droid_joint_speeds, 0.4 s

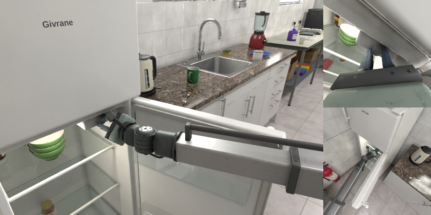R joints -21 86 204 246 97 19 40, 1151 348 916, 99 3 -10, 10 -71 70, 27. Camera 517 695 1316, 63 -64 -45, -71 -70 0

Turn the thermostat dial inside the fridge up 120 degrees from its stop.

[0.00, 0.00, 0.000, 0.000, 0.00, 0.00, 0.22, 0.58]
